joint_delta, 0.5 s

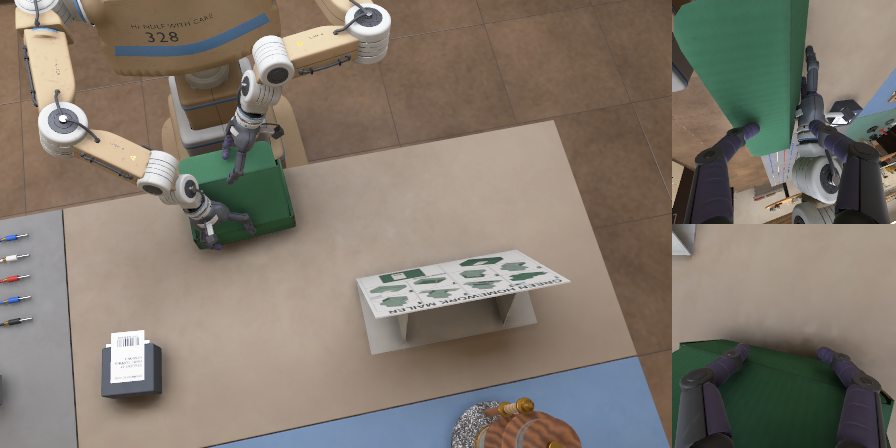R joints 89 7 -110 70 -45 -3 -117, 514 -28 69, 28 34 -90, 9 -94 -33, 79, tips 0 -48 146, 0 47 147. L joints 102 19 -85 108 -67 -3 -3, 405 8 245, 23 -46 -86, 96 -1 26, 57, tips 0 37 146, 0 -37 147. Torso joints 481. Base. Camera 1034 74 1545, -31 10 -94, 26 96 1

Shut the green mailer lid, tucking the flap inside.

R500500500499500501500501t500500500i500500500 L430510462609528351534501t500500500i500499500 B500500500
